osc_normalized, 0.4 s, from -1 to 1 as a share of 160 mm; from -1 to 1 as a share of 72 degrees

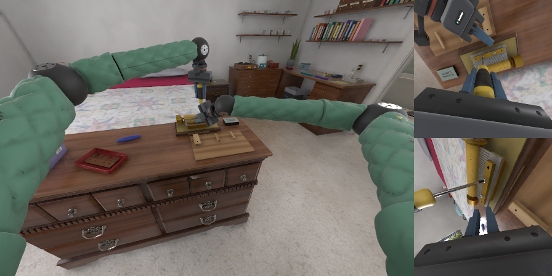R 803 -22 113, 60 56 -58, -42 -39 -82, 14. L 865 -46 214, 0 0 -100, 40 92 0, 29. Base. Head -6 35. Camera 143 -10 461, 81 -8 -58, -10 -100 0

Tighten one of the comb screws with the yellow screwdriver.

[0.000, 0.000, 0.000, 0.000, 0.000, 0.000, 0.74, -0.001, -0.001, 0.044, -0.001, 0.000, 0.040, 1.00, 0.000, 0.000, 0.000, 0.000, 0.000]
